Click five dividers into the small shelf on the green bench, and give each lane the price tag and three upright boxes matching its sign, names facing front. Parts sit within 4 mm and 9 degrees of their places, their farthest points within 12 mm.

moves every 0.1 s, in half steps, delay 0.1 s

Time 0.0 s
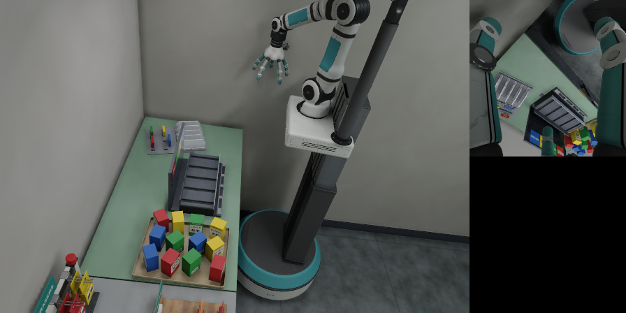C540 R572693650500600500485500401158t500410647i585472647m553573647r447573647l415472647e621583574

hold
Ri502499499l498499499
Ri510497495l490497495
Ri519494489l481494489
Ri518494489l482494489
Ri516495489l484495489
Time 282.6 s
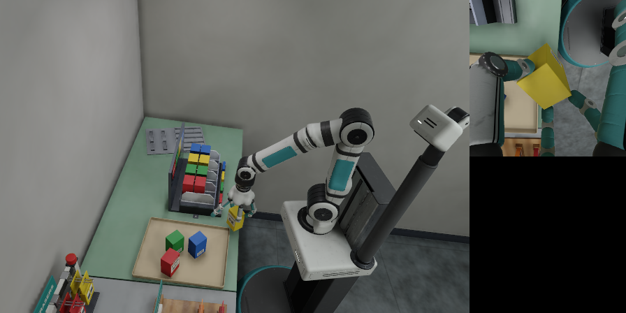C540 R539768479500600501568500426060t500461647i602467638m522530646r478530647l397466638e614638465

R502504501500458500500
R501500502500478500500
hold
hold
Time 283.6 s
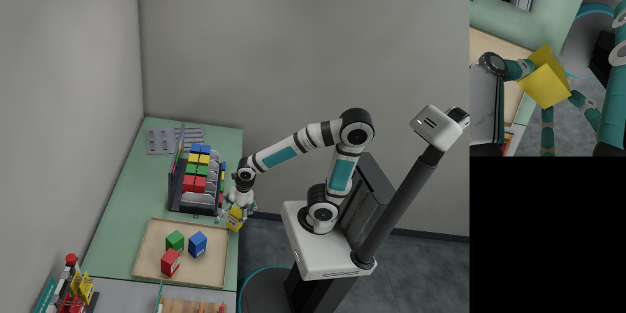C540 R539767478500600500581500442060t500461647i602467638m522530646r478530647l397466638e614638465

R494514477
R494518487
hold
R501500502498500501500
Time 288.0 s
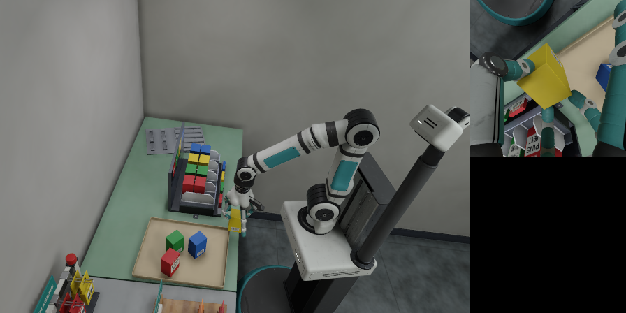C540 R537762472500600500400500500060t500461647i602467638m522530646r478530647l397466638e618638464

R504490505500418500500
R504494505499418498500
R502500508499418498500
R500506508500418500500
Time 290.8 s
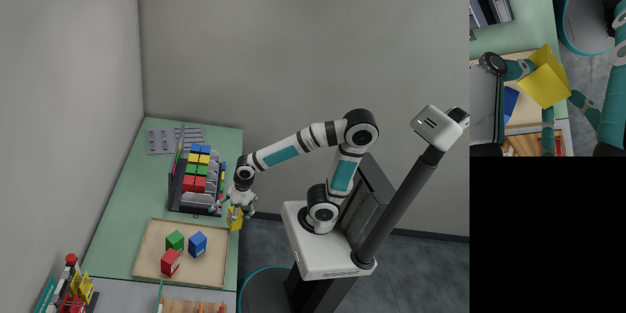C540 R537762475500600500531500405060t500461647i602467638m522530646r478530647l397466638e617638464

R494488500501582502500
R491492498500582500500
R493498498500580500500
R493504498500580500500
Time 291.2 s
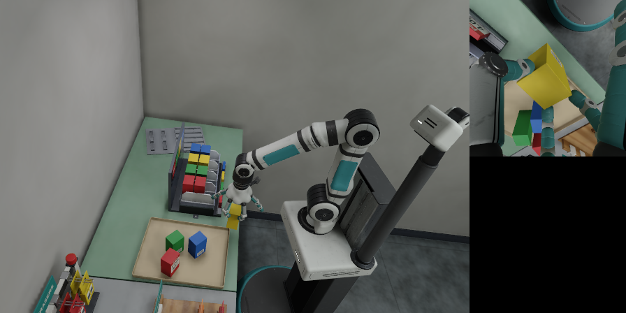C540 R535759474500600500472500404060t500461647i602467638m522530646r478530647l397466638e618638464

R495508497500582500500
R497510497500582500500
R499512498501580502500
R502512499501580502500
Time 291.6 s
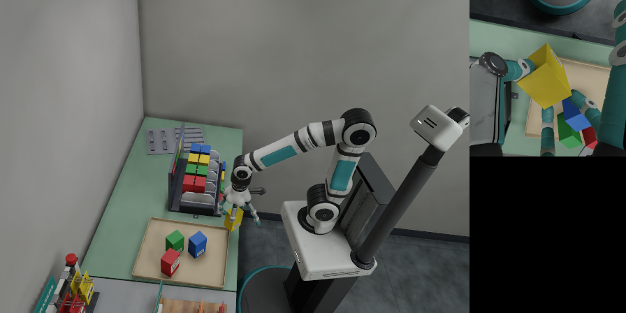C540 R534761473500600501423501437060t500461647i602467638m522530646r478530647l397466638e615638464

R504512501498582501500
R504512501498582501500
R504512501500582500500
R504512501500580500500
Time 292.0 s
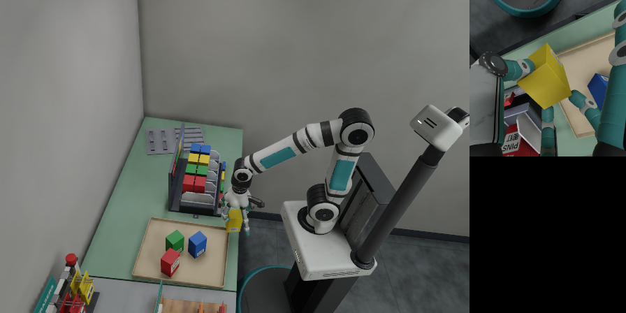C540 R535764473500600500400500491060t500461647i602467638m522530646r478530647l397466638e614638465

R507514502500578500500m499498499r501497499
R507514502500576500500
R507512502500562500500
R505508503500542500500
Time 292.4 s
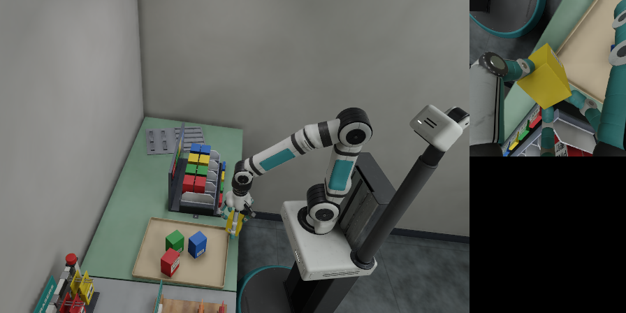C540 R536767473500600501411500546060t500461647i602467638m522530646r478530647l397466638e612638465

R503504503500522500500
hold
hold
hold
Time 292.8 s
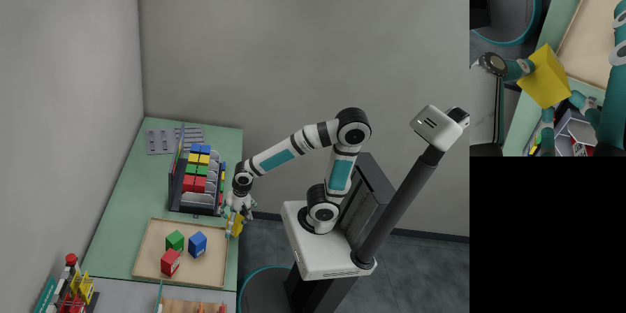C540 R537768473500600501419500558060t500461647i602467638m522530646r478530647l397466638e611638465

R500486500500492500500
R500474500500480500500
R500470500498460501500
R502476501498440501500
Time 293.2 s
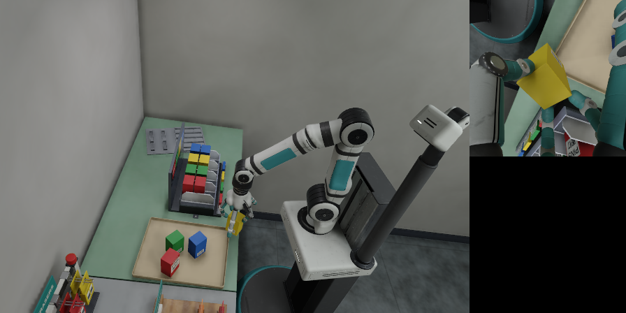C540 R536765473500600501413500549060t500461647i602467638m522530646r478530647l397466638e614638465

R501480502500428500500
R502482501500422500500
R502482501500420500500
R503482503500420500500
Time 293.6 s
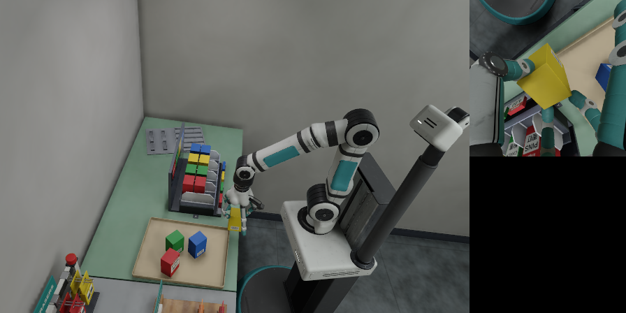C540 R537761473500600500400500498060t500461647i602467638m522530646r478530647l397466638e618638464

R505486503499420498500
R507488504499420498500
R510496506500418500500
R510504507500418500500
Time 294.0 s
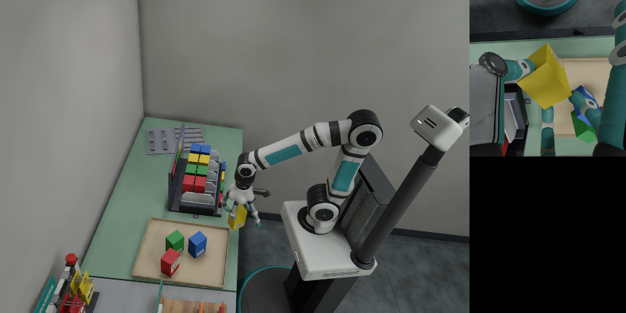C540 R538758474501600500418500443060t500461647i602467638m522530646r478530647l397466638e620638464

R508510508500420500500
R506512507500420500500
R504512505500418500500
R502512506500418500500
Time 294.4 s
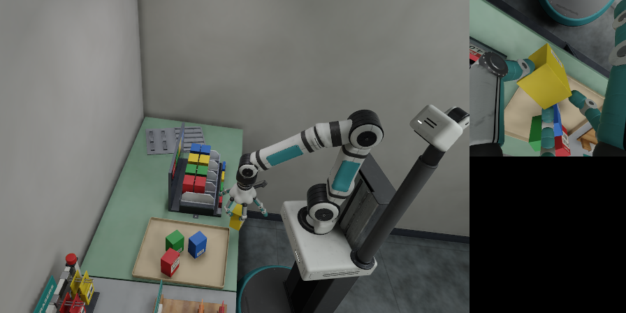C540 R539760475500600500465500406060t500461647i602467638m522530646r478530647l397466638e621638464

R502514506500420500500
R500514506500420500500
R498514507500418500500
R496514507500418500500
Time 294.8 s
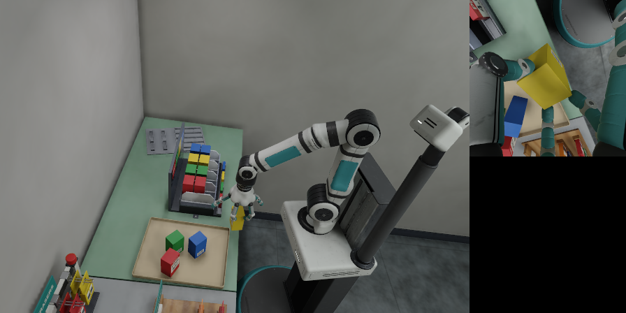C540 R539763476500600500523500403060t500461647i602467638m522530646r478530647l397466638e619638464

R495516505500422500500
R495516504500426500500
R497514503500440500500
R499512502500456500500
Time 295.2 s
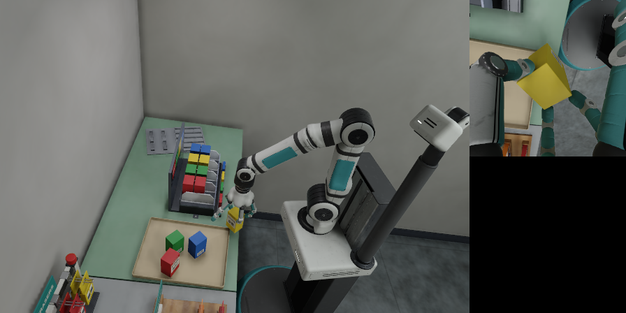C540 R538767477501600500572500430060t500461647i602467638m522530646r478530647l397466638e614638465

R501506502500478500500
hold
hold
R501486502500508500500
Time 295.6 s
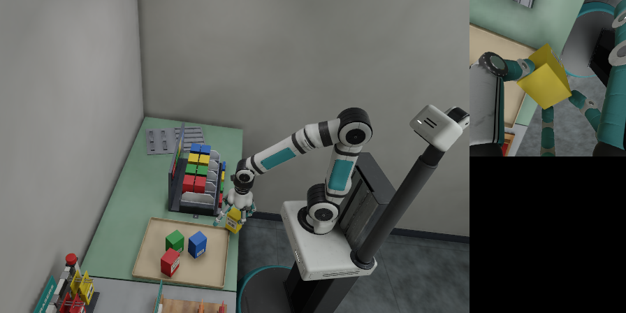C540 R538768477500600501581500441060t500461647i602467638m522530646r478530647l397466638e613638465

R501476502500518500500
R501474502500538500500
R502480501500556500500
R501484502501570502500
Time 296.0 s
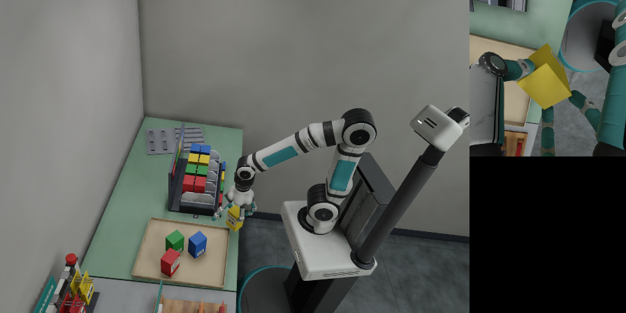C540 R538764477501600501567500426060t500461647i602467638m522530646r478530647l397466638e616638464

R501486502501578502500
R501486502500580500500
R500486500498580501500
R498488499500582500500
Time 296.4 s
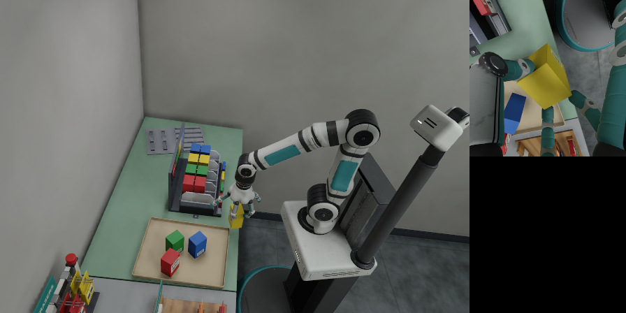C540 R538761477500600501517501402060t500461647i602467638m522530646r478530647l397466638e618638464

R498490499500582500500
R495496497500580500500
R495504495500580500500
R495508497500582500500
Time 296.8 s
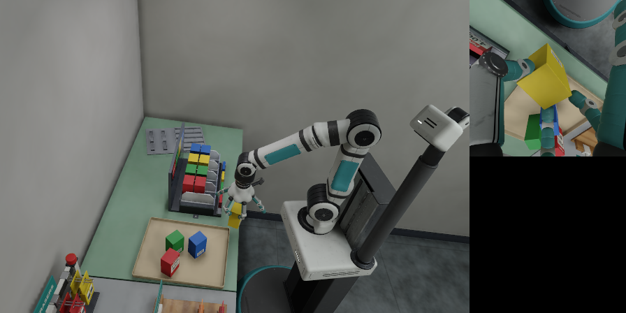C540 R538760476500600501459501409060t500461647i602467638m522530646r478530647l397466638e619638464

R498510499500582500500
R499510498500582500500
R499510498501582502500
R500510500501580502500
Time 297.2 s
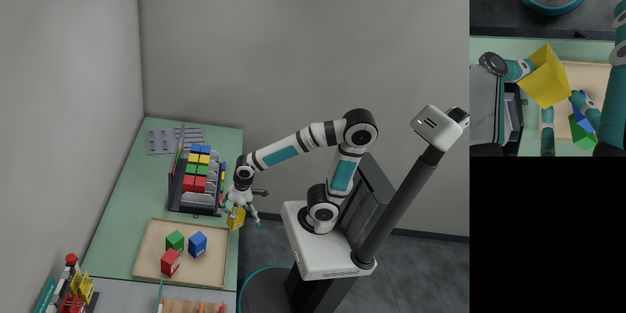C540 R537762475501600501414501448060t500461647i602467638m522530646r478530647l397466638e617638464

R502512499498580501500
R502512501498582501500
R502512501500582500500
R502514501500580500500
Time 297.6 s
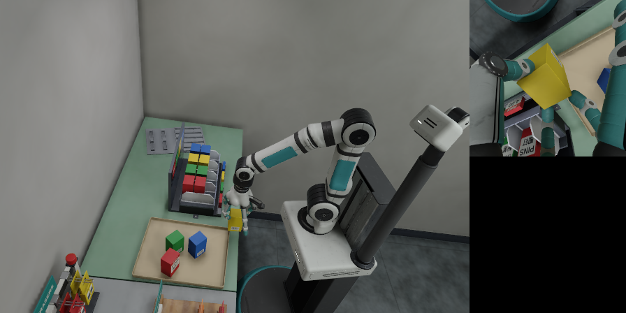C540 R537765475500600500400500506060t500461647i602467638m522530646r478530647l397466638e615638464

R502514501500574500500m499499500r500496499
R501512502500560500500
R501508502500544500500
R501504502500524500500
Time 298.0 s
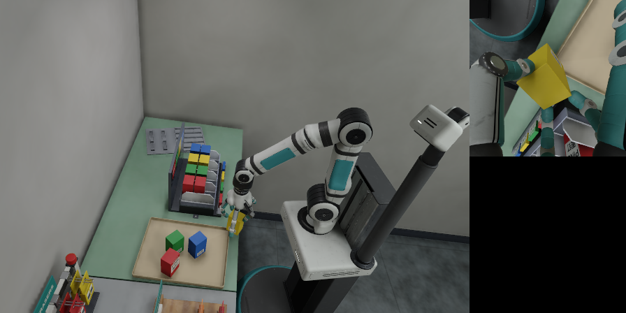C540 R537768475501600500415500552060t500461647i602467638m522531646r478530647l397466638e613638465

hold
hold
R502498501500482500500
R502496501500464500500
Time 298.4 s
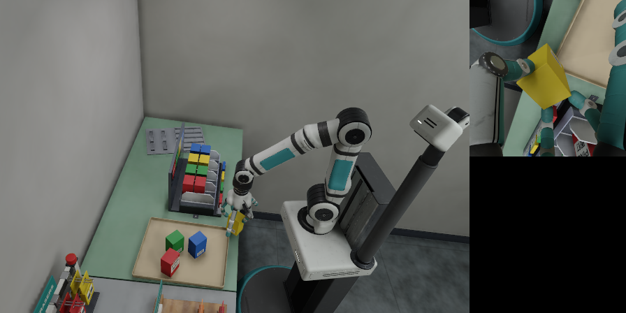C540 R537768475501600500418500557060t500461647i602467638m522531646r477530647l397466638e612638465

R501496504498444501500m500497500r502498499
R502496506498432501500
R502496506500426500500
R504498505500422500500
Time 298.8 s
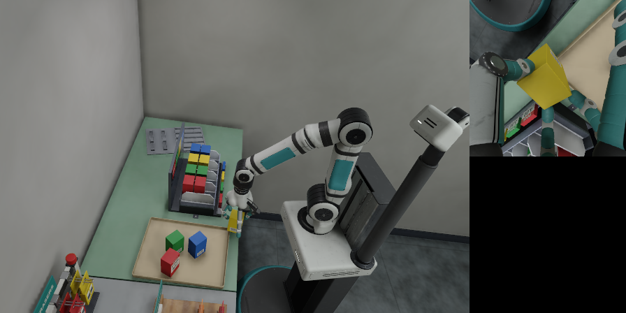C540 R538768476500600500402500518060t500461647i602467638m522530647r478530647l397466638e613638465

R503498503500422500500
R501500504500422500500
R501500504500422500500
R502500506500422500500
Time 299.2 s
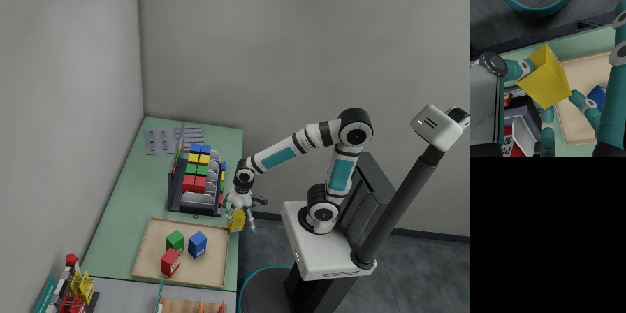C540 R538768476500600500408500461060t500461647i602467638m522530647r478530646l397466638e613638465

R504498505500422500500
R503498503500422500500
R503500503500422500500
R501500504499422498500
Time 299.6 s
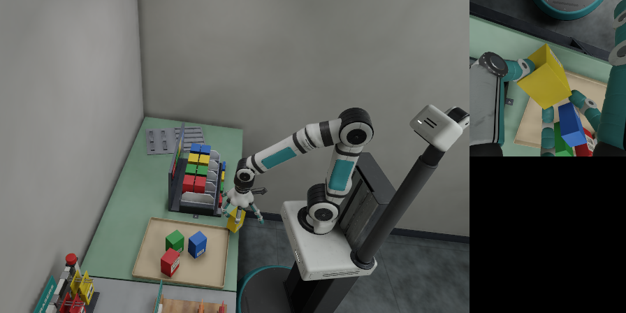C540 R538768477500600500444500417060t500461647i602467638m522530647r478530646l397466638e613638465

R502500506499422498500
R502500506500422500500
R503500503498422501500
R503498503500422500500
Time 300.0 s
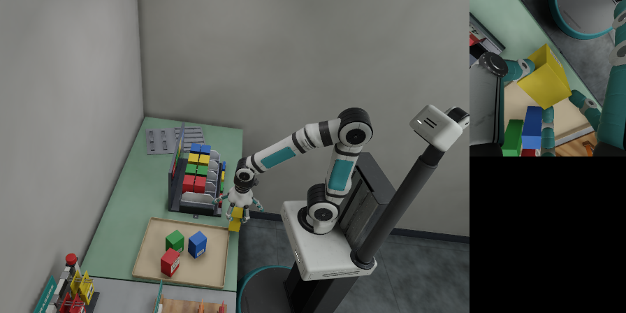C540 R538768478501600500498500400060t500461647i602467638m522530647r478530646l397466638e613638465

R504498505500422500500
R502500506500422500500r500497499
R502500506500424500500
R501502504500428500500
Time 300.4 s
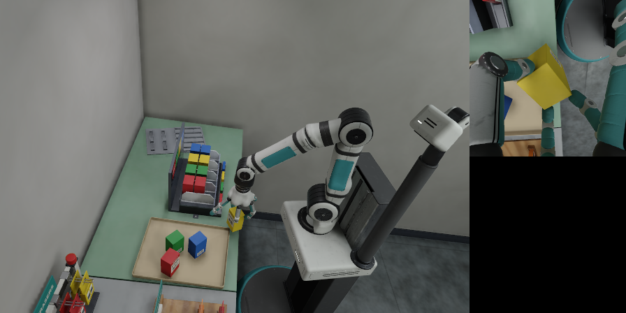C540 R539768478501600500553500415060t500461647i602467638m522530647r478530646l397466638e613638465

R501502504498442501500
R501502502498458501500
R501500502500478500500
hold
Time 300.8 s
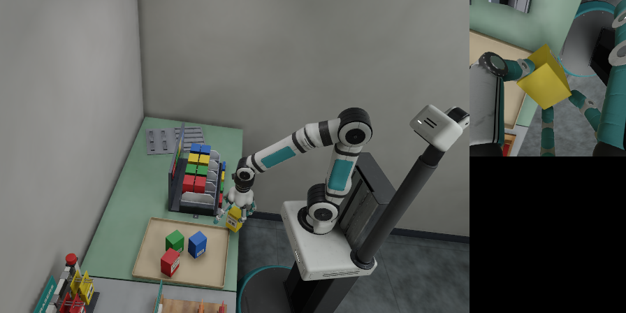C540 R539768479500600500581500441060t500461647i602467638m522530647r478530646l397466638e613638465

hold
R499488490
R497478480
R494492479499500502500
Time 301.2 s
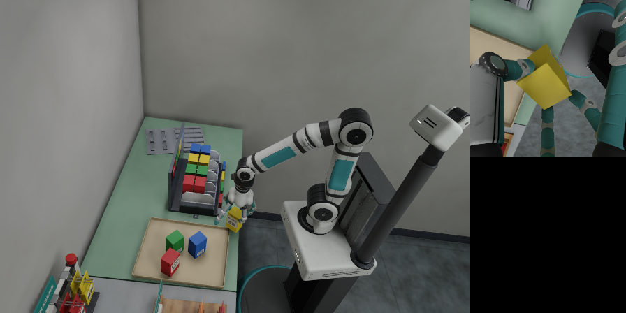C540 R539767477501600500581500442060t500461647i602467638m522530647r478530646l397466638e614638465

R495514481
R497516488
hold
hold
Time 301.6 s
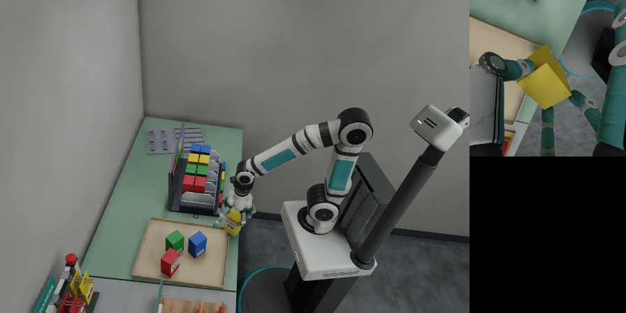C540 R538768474500600500581500442060t500461647i602467638m522530647r478530646l397466638e613638465

hold
R502486501500508500500
R500474500500520500500
R500474500500540500500
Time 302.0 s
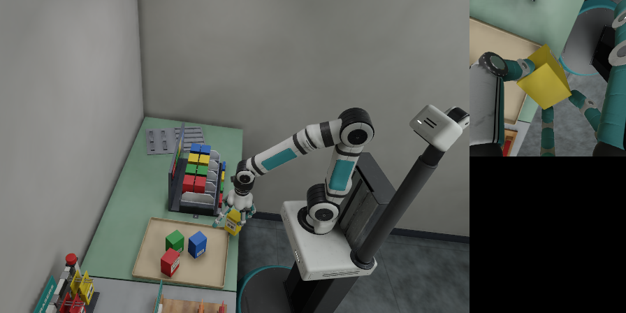C540 R538767474500600500579500438060t500461647i602467638m522530647r478530646l397466638e614638465

R500480500500558500500
R500484500500570500500
R499484498500576500500
R499484498499580498500
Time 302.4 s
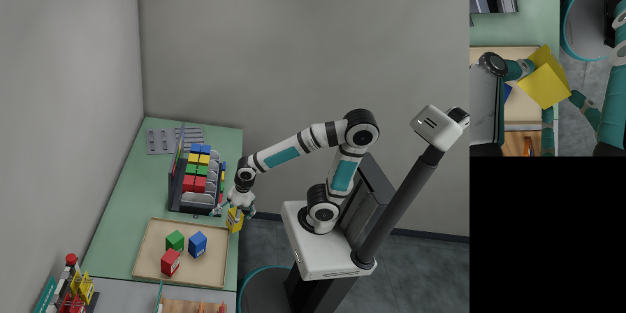C540 R538762473500600500545500411060t500461647i602467638m522530647r478530646l397466638e618638464

R499486498499582498500
R497490497500582500500
R496492495500582500500
R495498495500582500500
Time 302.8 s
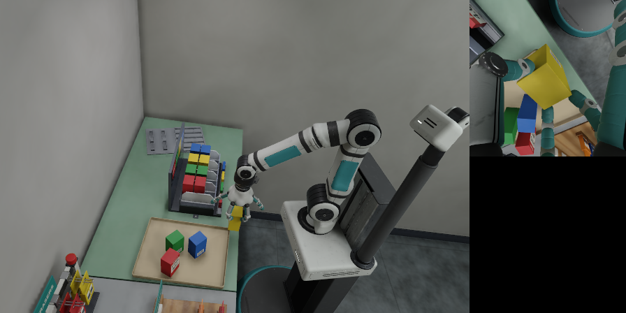C540 R537760472500600500487500401060t500461647i602467638m522530647r478530646l397466638e619638464

R495504495500580500500
R495508495500580500500
R495510497500582500500
R498510499500582500500
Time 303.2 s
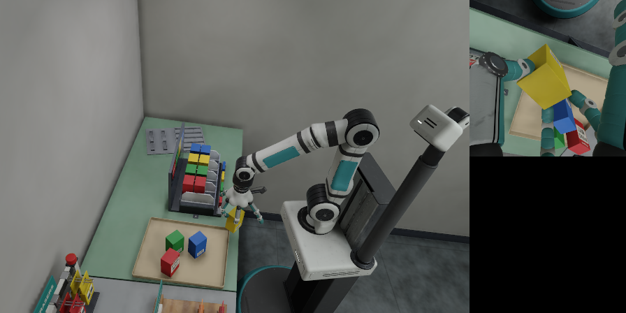C540 R536761471500600500433500425060t500461647i602467638m522530647r478530646l397466638e617638464

R498510501500582500500
R498510501500582500500
R498512501498582501500m498497499r500498500
R501512502498580501500
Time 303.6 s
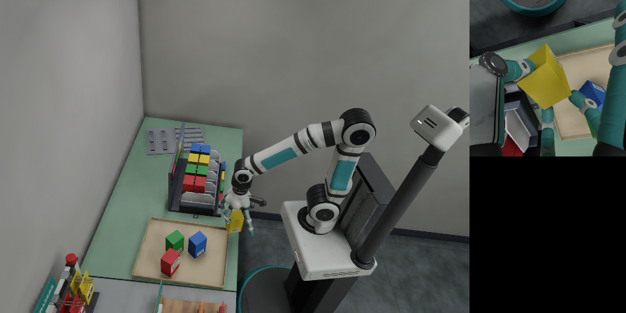C540 R535763471501600500403501476060t500461647i602467638m522530647r478530646l397466638e615638465

R501514504500580500500
R501514504500580500500
R501514502500576500500
R502512501500560500500
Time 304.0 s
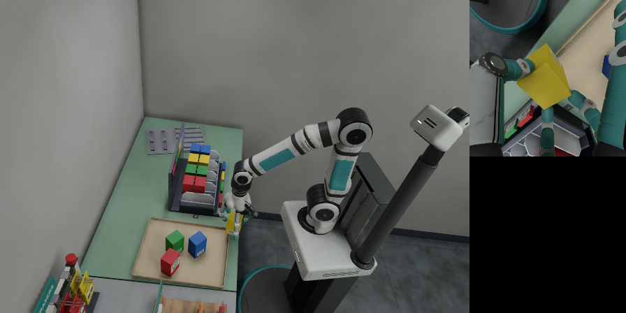C540 R535767471500600499406500535060t500461647i602467638m522530646r478530647l397466638e612638465

R502508501500542500500
R502504501500522500500
R501500502500508500500
hold
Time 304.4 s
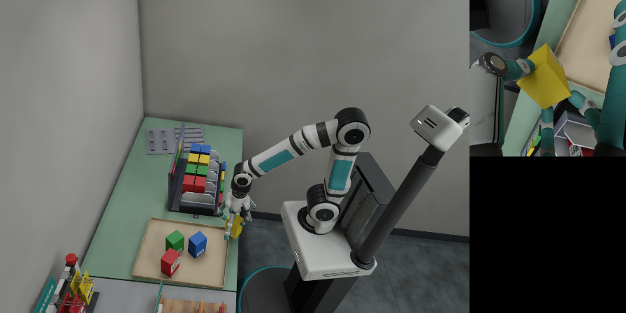C540 R536768471500600500419500558060t500461647i602467638m522530646r478530647l397466638e611638465

hold
R502498501500482500500
R502496501500464500500
R502494501500446500500
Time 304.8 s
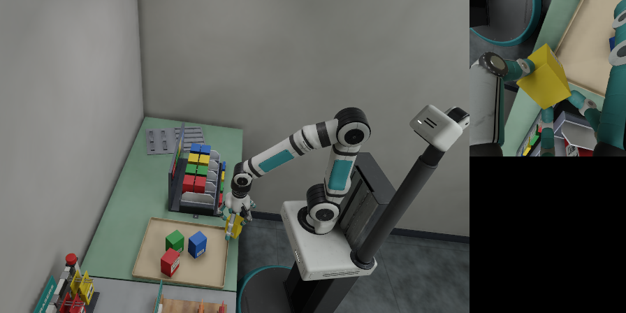C540 R536768471500600500414500551060t500461647i602467638m522530646r478530647l397466638e611638465

R501494502500432500500
R503496503500424500500
R503498503500422500500
R503500503500422500500
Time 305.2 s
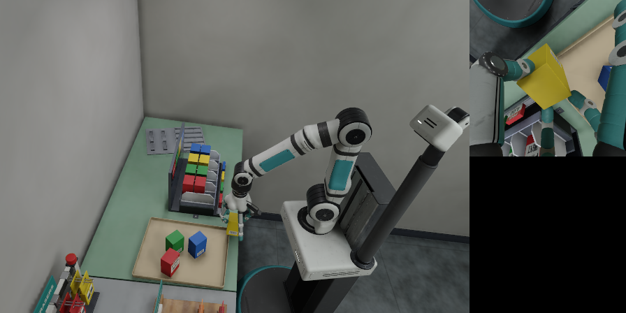C540 R536767471500600500400500504060t500461647i602467638m522530646r478530647l397466638e612638465

R503500503498422501500
R505500505498422501500
R504498505500422500500
R504498505501422502500
